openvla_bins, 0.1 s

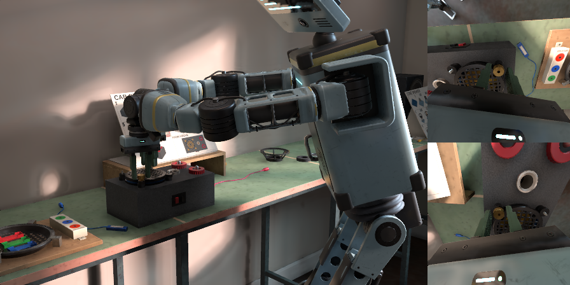R -214 65 1676, 2 98 20, 86 9 -50, 32. L -220 96 1529, 0 98 21, -90 9 -43, 32. Base. Camera 576, 0 -98 -22

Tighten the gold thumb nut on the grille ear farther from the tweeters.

128 128 128 128 135 130 0 128 128 128 128 135 130 0 128 128 128
